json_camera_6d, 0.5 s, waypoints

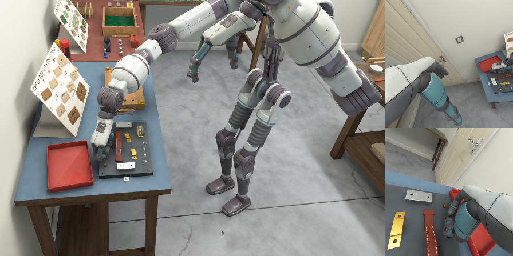R -378 120 1475, -10 77 63, -32 58 -75, 1, tips 24 41 134, 27 70 136, 8 54 83. L 62 -169 979, -10 76 64, 86 -26 44, 119, tips 21 14 152, 30 -130 154, 6 -130 154. Base. Camera 1906, 10 -76 -64
{"right": {"position": [-0.378, 0.120, 1.475], "rotation": [0.941, 0.280, -0.189, -0.323, 0.578, -0.749], "gripper": 0.001, "thumb": [0.024, 0.041, 0.134], "index": [0.027, 0.070, 0.136], "middle": [0.008, 0.054, 0.083]}, "left": {"position": [0.062, -0.169, 0.979], "rotation": [-0.507, -0.593, 0.626, 0.856, -0.264, 0.444], "gripper": 0.119, "thumb": [0.021, 0.014, 0.152], "index": [0.030, -0.130, 0.154], "middle": [0.006, -0.130, 0.154]}, "base": [0.000, 0.000, 0.000]}

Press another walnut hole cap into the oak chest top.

{"right": {"position": [-0.375, 0.098, 1.463], "rotation": [0.941, 0.280, -0.189, -0.323, 0.578, -0.749], "gripper": 0.000, "thumb": [0.025, 0.045, 0.131], "index": [0.028, 0.066, 0.134], "middle": [0.008, 0.055, 0.081]}, "left": {"position": [0.062, -0.169, 0.979], "rotation": [-0.507, -0.593, 0.626, 0.856, -0.264, 0.444], "gripper": 0.119, "thumb": [0.021, 0.014, 0.152], "index": [0.030, -0.130, 0.154], "middle": [0.006, -0.130, 0.154]}, "base": [0.000, 0.000, 0.000]}
